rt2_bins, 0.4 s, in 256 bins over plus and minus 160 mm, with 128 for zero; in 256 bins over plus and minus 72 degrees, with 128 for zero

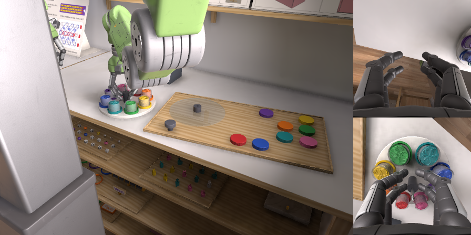R 398 208 849, 0 0 -100, -53 85 0, 13, tips 19 -15 146, 18 15 147, -18 19 146, -18 -18 146. L 328 496 935, 0 0 -100, 23 -97 0, 40, tips 18 28 147, 18 -28 147, -18 -28 146, -18 28 147. Base. Camera -256 -385 1277, 74 43 -52, 51 -86 1

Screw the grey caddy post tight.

0 127 132 128 128 128 99 228 128 128 128 128 128 128 128 128 128 128 128 128 128 128 128 128 128 128 174 128 128 128 128 128 128 128 128 128 128 128 128 128 128 128
